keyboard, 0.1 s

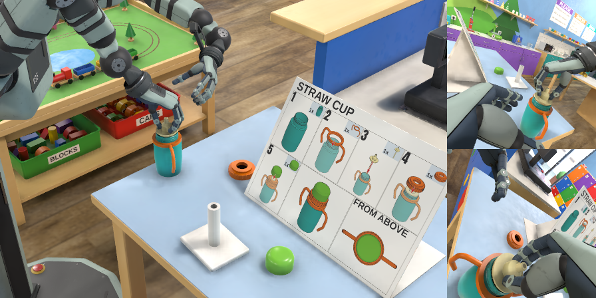R -134 766 1206, 2 100 2, 100 -2 3, 18, tips 13 23 105, 17 55 105, 4 53 105, -10 49 103. L -95 749 1349, -76 37 -53, -57 0 82, 81, tips 12 8 104, 18 -87 105, 3 -87 105, -10 -87 102. Base. Camera 902, 0 57 82, 100 0 0

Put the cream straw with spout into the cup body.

R> d1 f1 x15
